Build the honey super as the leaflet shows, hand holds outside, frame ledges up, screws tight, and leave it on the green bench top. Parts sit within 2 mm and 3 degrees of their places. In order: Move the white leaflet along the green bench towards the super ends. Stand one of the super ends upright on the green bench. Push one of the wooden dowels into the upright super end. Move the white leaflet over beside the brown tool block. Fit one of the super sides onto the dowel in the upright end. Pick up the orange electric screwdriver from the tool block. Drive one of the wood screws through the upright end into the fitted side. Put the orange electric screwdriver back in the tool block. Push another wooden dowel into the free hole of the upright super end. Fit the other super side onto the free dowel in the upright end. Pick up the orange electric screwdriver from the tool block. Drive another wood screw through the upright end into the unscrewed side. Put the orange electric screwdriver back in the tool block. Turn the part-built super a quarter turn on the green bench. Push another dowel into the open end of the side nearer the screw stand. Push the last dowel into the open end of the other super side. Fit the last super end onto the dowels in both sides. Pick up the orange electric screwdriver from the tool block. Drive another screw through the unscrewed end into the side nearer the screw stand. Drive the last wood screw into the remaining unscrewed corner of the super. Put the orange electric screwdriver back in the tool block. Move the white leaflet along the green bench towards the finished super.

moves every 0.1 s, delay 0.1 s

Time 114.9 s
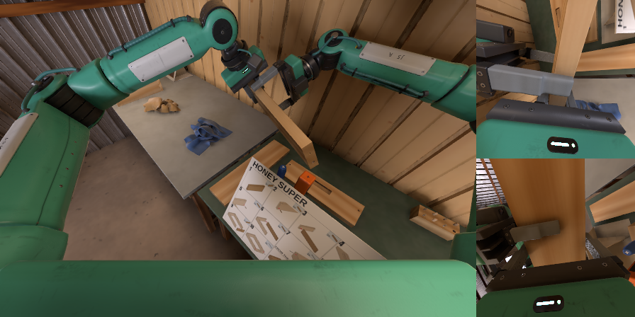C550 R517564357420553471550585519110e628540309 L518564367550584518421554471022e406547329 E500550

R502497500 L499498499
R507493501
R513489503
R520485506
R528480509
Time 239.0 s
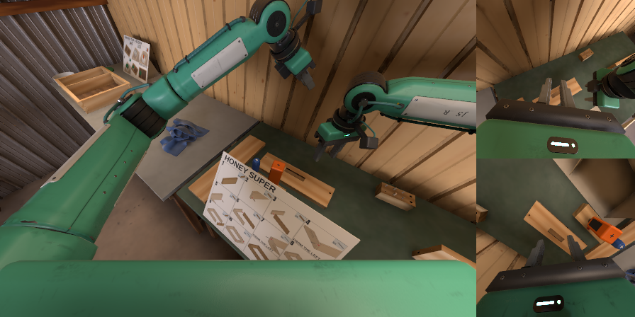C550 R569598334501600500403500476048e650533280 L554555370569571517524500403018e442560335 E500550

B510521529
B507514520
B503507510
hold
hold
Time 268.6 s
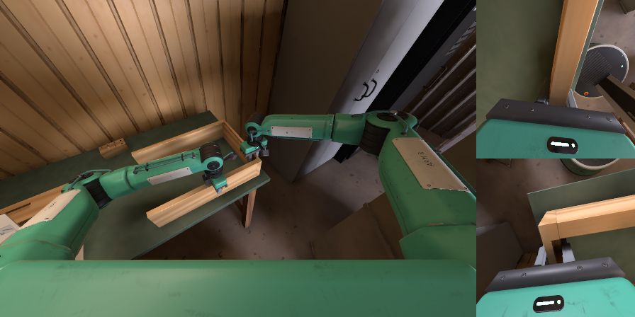C550 R516650372499600500415499448022e596568329 L479652336500600500552500415022e391606307 E500550

L510498506
hold
L509498505
R490499491497502504500 L506498503
R493499493498501502500 L503498501
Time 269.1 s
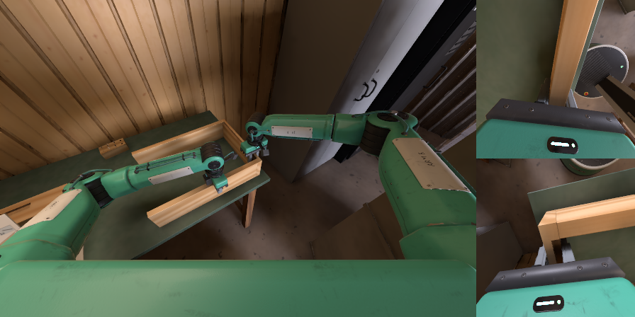C550 R516650372499600500415499448022e596568329 L479652336500600500552500415022e391606307 E500550

R496499495500500501500 L499498499
R499499497500500499500 L497498497
R500499498500499499500 L497498498
L498498498
hold
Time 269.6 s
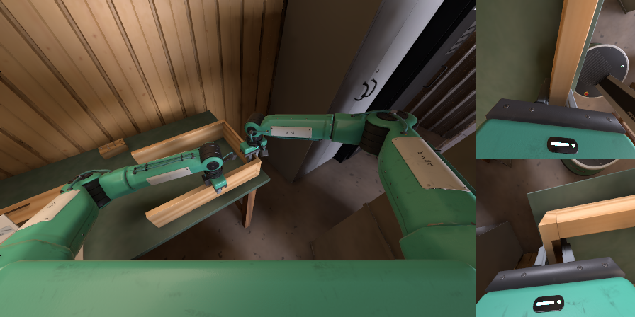C550 R516650371500600500415500448022e595567329 L479652336500600500552500415022e390606306 E500550

hold
hold
R501499499500499499526 L498500498500500500526
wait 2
L500499499
hold
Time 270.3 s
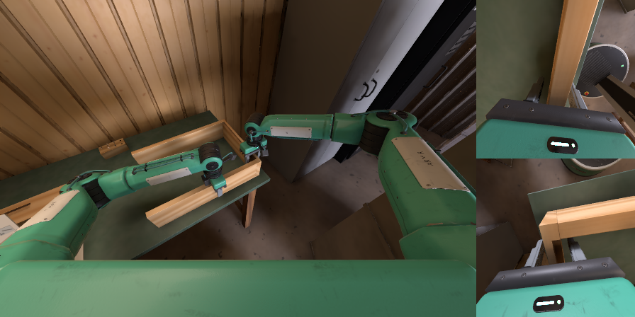C550 R516650371500600500415500447048e595567329 L478652335500600500552500415048e390606306 E500550

hold
R500488499 L500488499
R500468499 L500468499
R500452499 L500454500e501478514
R501448498 L501450499e499462521
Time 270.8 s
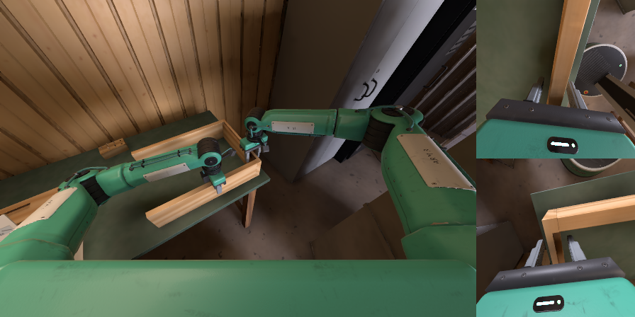C550 R516639371500600500415500447048e597562329 L478641335501600500552500415048e390602309 E500550

R501459499 L501460499e497461519
R500481499 L500480499
hold
R500500499
hold
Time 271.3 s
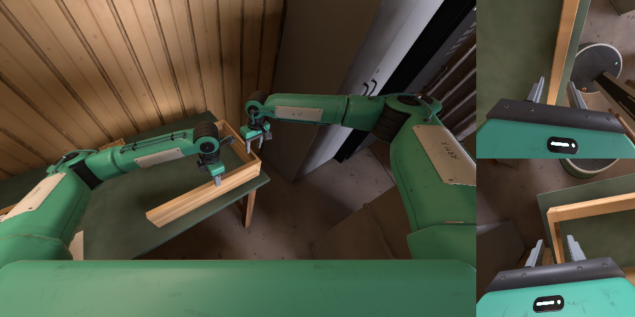C550 R516628371500600500415500447048e598556329 L478631335500600500552500415048e389592314 E500550

hold
hold
L501500499
L502500499
L501499499
hold
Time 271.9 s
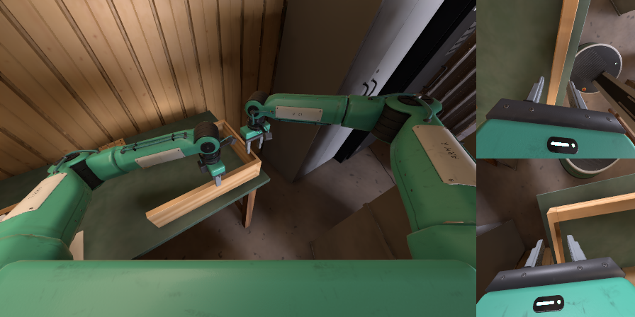C550 R516629371501600500415500447048e598556329 L478631335500600500552500415048e389592314 E500550

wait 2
R500495499e499498500 L500495499e501495501
R500488499e499491500 L500488499e501488501
R500480499e499483500 L501481499e501481501
R500474499e499478500 L501475499e501478501
R500472499e499477500 L500472499e501477502
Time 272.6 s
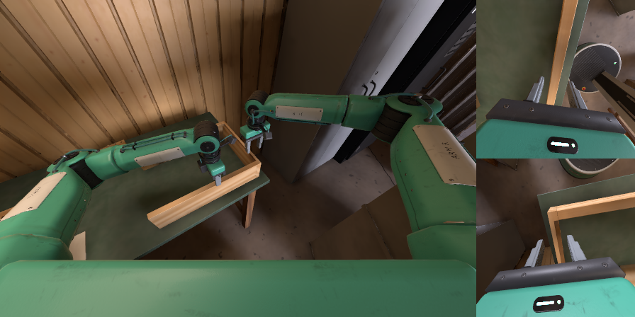C550 R516628371500600500415500447048e598555329 L479631335500600500552500415048e389590314 E500550

R500476499e499480500 L500476499e501479501
R500480498e499482500 L500480499e501481500
R500480499e499481500 L500480499e501480500
R501479499e499481500 L500479499e501480500
R500478499e499480500 L500478498e501479500
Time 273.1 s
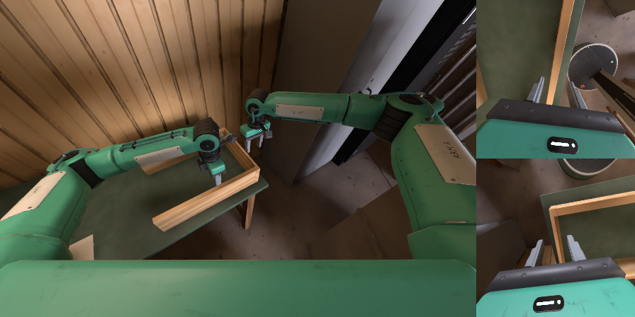C550 R516627371500600500415500447048e598555329 L479629335500600500552500415048e389591315 E500550

R500478498e499480500 L500478498e501479500
R500479498e499480500 L500479499e501479500
R500484499e499483500 L500484499e501481499
R500492499e497490501 L500492499
hold
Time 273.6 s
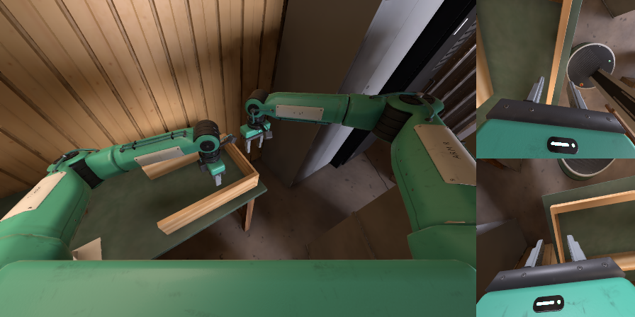C550 R516628371500600500415500447048e598556329 L478631335500600500552500415048e389591314 E500550

hold
hold
hold
R517498499 L501492513
R533498499 L500485528
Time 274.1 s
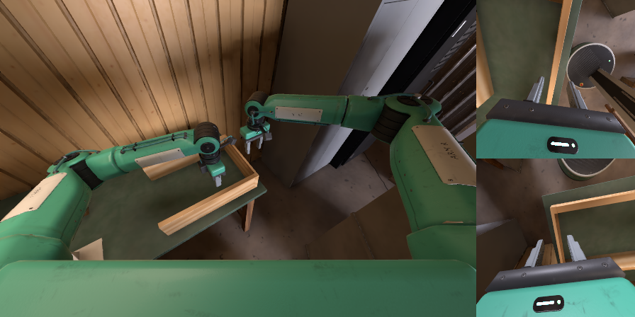C550 R516629371501600500415500447048e600556328 L479632336500600500552500415048e389591315 E500550

R542499499 L501482535
R542500499 L502483535
R540499498 L501483534
R536499498 L499485531
R522498498 L499490519
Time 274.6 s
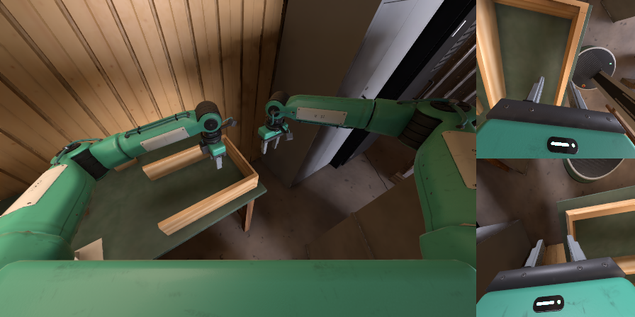C550 R535629371500600500415500447048e613556321 L478624353500600500552500415048e393586319 E500550

R507499499500500500500
hold
hold
hold
hold
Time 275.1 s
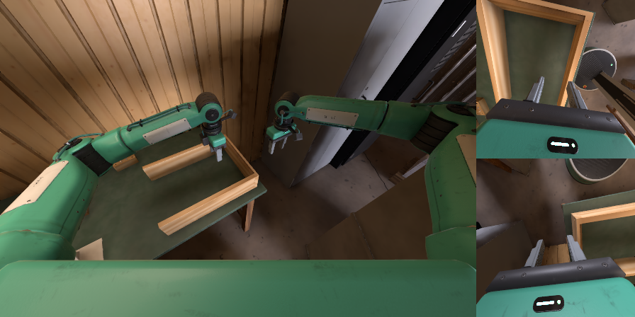C550 R541629371500600500415500447048e617556319 L479621358500600500552500415048e394584320 E500550

hold
B501502504
B504505512
B507509522
R497499500 B509513531
B511517539
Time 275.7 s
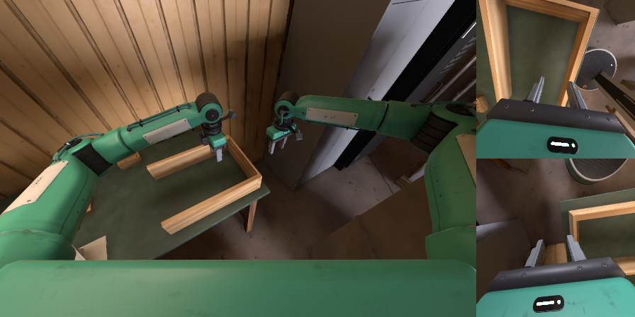C550 R541629371500600500415500447048e614556322 L478621358500600500552500415048e391584320 E500550

B514520547
B516524555
B517527562
B519529568
B520531573
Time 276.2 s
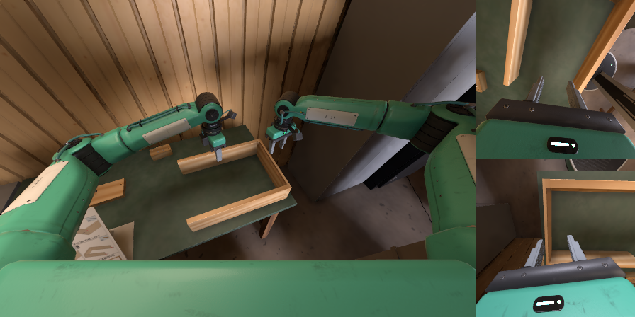C550 R541629371500600500415500447048e616556319 L478622358500600500552500415048e393584320 E500550

B521533577
B522535580
B523537583
B522537583
B523537585
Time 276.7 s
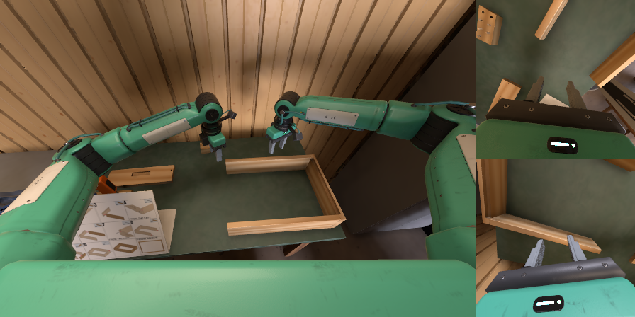C550 R541629371500600500415500447048e617556319 L478622358500600500552500415048e394584320 E500550

B522536583
B522535582
B522534580
B521532575
B519531570
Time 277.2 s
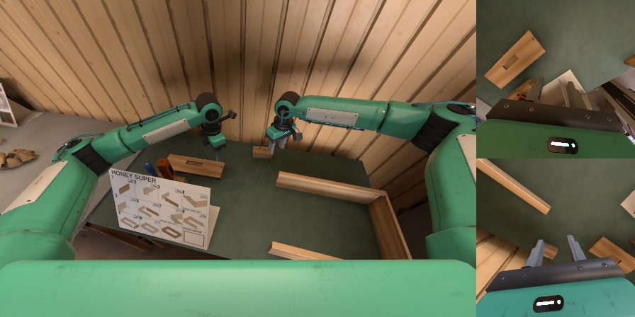C550 R541629370500600500415500447048e617556319 L479621357500600500552500415048e394584320 E500550

B518528564
B517525559
B514522551
B512519544
B510515535
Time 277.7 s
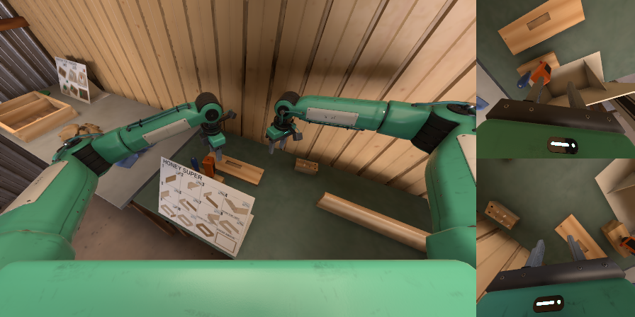C550 R541629370501600500415500447048e618556318 L479622357501600500552500415048e395584320 E500550

B508511526
L502499499 B505507517
B502503508
hold
hold
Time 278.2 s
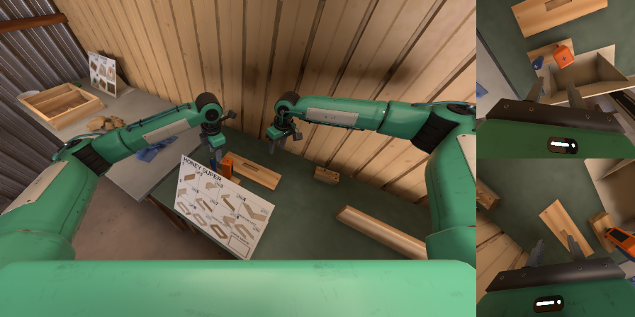C550 R541629370501600500415500447048e618556319 L479622358501600500552500415048e395584320 E500550

R497499498500508500503 L497479494e495479504
R493500499499516500500 L491460491e487458505
R490499498499519500500 L488450488e484451503
R491499497499519500500 L488451485e485452500
R492499497499519501500 L488451483e485456497
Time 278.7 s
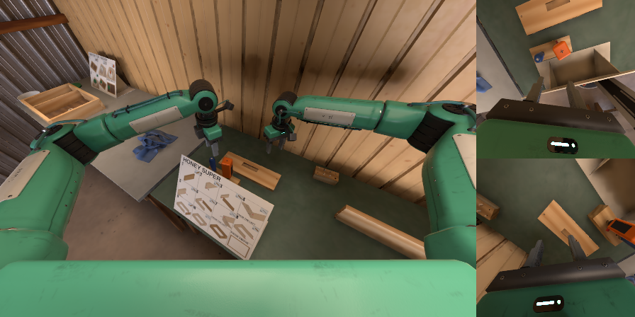C550 R539629370500600499407500463051e615556320 L476609355500600500552500415048e390571321 E500550

R493500498499519501500 L485453481e482457493
R492500498499519500500 L481462476
R491499498499519500504 L476473471
R491500497499519500500 L474498468e474499481
R492499498499519500500 L476520470
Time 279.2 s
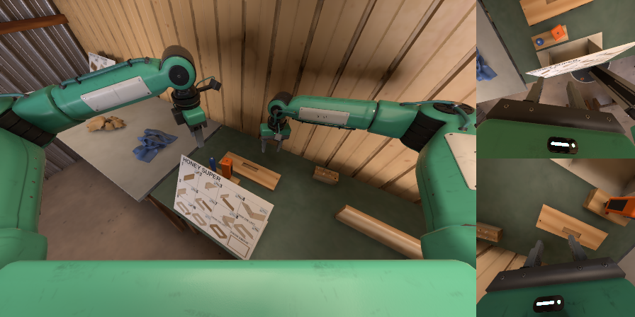C550 R534629370499600497400499498055e612557322 L467588344500600501552500415048e379553316 E500550

R492499498499519500500 L480537475
R492500498499519500500 L484543480
R493500498499519500500 L488545483
R493500498498519500503 L490545485
R493499497498519500500 L491544487
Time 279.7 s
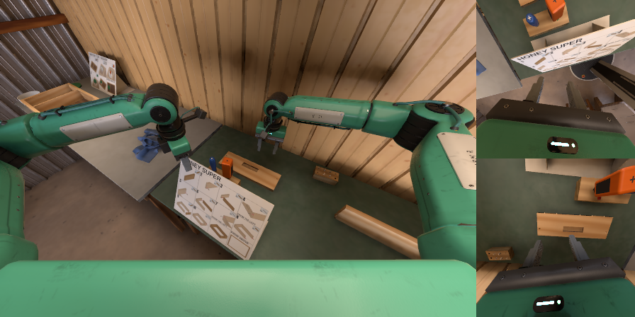C550 R530629369498600496405499532055e610558323 L457606332500600500552500415048e368561306 E500550

R492499497499519499500 L492538489
R492499497499519499500 L495523492
R492500498498519500500
R493500498498519500500 L501500499
R493500498499519499503
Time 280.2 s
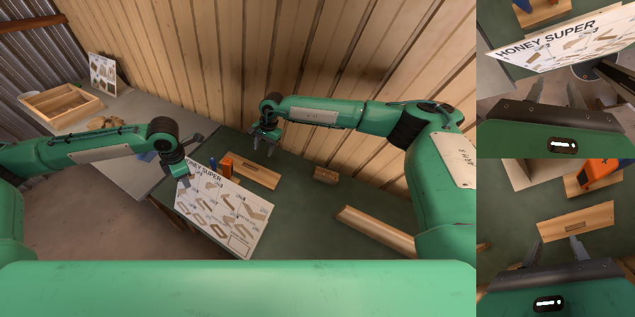C550 R526630369497600493423502563058e607559325 L453622328500600500552500415048e364569301 E500550

R493499498499519499500
R492499498498519499500
R492499498498519499500e493499503
R493500497499519499500e493498503
R493499497499519499500
